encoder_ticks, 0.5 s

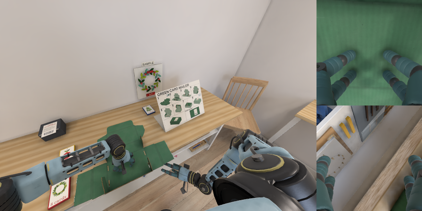R joints 32 57 -118 91 -87 -56 118, 327 -229 724, 80 45 -40, 4 62 78, 112, tips 18 -66 131, 19 66 131, -19 66 131, -19 -66 131. L joints 71 14 -103 83 71 -71 -17, 434 13 818, 3 1 -100, 4 100 1, 40, tips 19 28 131, 19 -28 130, -19 -29 131, -19 30 131. Torso joints 752. Base. Camera 124 -40 1463, 68 -36 -64, -47 -88 0
2413,2699,700,3080,1053,1408,3385,112,18,-66,131,19,66,131,-19,66,131,-19,-66,131,2854,2212,875,2997,2857,1241,1849,40,19,28,131,19,-28,130,-19,-29,131,-19,30,131,752,0,0,2048

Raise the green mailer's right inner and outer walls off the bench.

2478,2857,732,3337,1257,1523,3031,100,18,-58,133,19,54,135,-19,54,135,-19,-53,135,2841,2211,866,2990,2839,1262,1857,59,19,30,132,19,-45,132,-19,-28,131,-19,30,131,751,0,0,2048
